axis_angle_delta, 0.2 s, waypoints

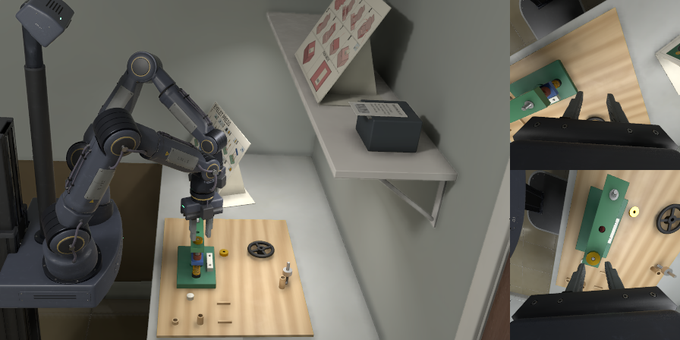R 415 -95 184, 0 0 -100, 92 38 0, 36. L 451 140 144, 0 0 -100, 50 87 0, 44. Base. Camera 354 -1588 1190, 12 88 -47, 99 -9 8

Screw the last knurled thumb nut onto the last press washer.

right position: 2.2 -2.8 -0.5; rotation: 0.00 0.01 1.00 9.5; gripper: 4.5
left position: 2.2 -4.0 -0.6; rotation: 0.12 0.99 -0.01 0.1
base: 0.0 0.0 0.0
